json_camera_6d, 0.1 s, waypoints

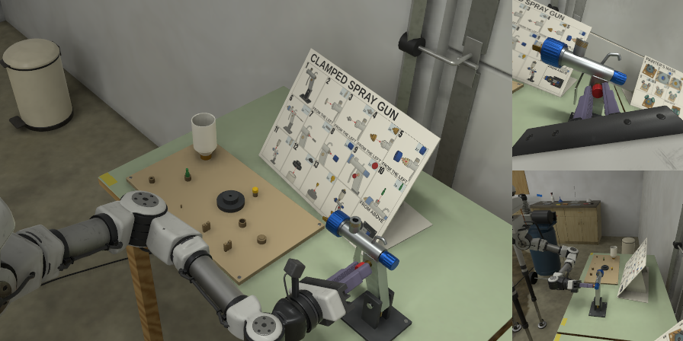R 184 178 1154, 76 -42 49, 53 -3 -85, 18. Base. Camera 1030, -1 -76 -65
{"arm": {"position": [0.184, 0.178, 1.154], "rotation": [-0.374, -0.906, -0.198, 0.526, -0.032, -0.850], "gripper": 0.018}, "base": [0.000, 0.000, 0.000]}

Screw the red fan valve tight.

{"arm": {"position": [0.186, 0.178, 1.152], "rotation": [0.204, -0.542, -0.815, 0.605, 0.725, -0.330], "gripper": 0.000}, "base": [0.000, -0.001, 0.000]}
